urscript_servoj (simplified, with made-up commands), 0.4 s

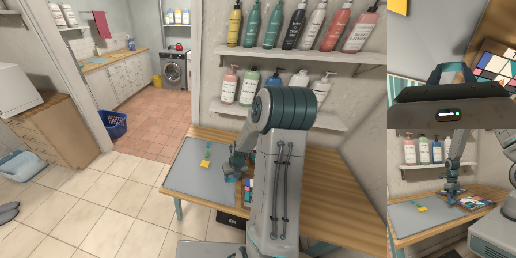R joints 3 29 -1 127 1 24 -15, 456 -23 64, 1 0 -100, 18 -98 0, 49. Torso joints 485. Base. Camera 9 154 748, 78 4 -62, 5 -100 0
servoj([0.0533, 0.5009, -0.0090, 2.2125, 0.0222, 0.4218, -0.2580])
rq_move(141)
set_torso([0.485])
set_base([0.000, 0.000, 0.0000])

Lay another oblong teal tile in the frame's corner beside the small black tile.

servoj([0.1897, 0.4300, -0.0628, 2.4246, 0.1029, 0.2886, -0.2210])
rq_move(153)
set_base([0.000, 0.000, 0.0003])
